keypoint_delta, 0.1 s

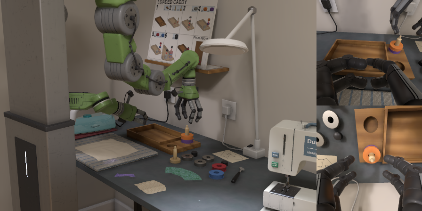R 129 534 1925, 0 100 0, -61 0 79, 56, tips 19 -36 146, 18 36 146, -18 36 147, -18 -36 146. L -61 537 1929, 68 44 59, 65 0 -76, 0, tips 0 0 147, 18 -11 108, -18 -11 108, -18 11 108. Base. Camera 665, 0 24 97, 100 0 0

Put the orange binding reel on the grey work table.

R498509507504500499498499506t500500500i500500500m500500500r500500500 L500500500500500499500500500t500501500i500500500m500500500r500500500 B500500500
